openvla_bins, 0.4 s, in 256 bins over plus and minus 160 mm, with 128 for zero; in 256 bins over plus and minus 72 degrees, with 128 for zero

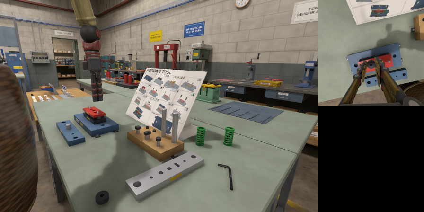R -298 -47 768, 0 96 27, 48 24 -84, 25. Base. Camera 1178, 2 -96 -26

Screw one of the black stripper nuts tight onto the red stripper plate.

95 138 141 129 118 125 30 128 128 128
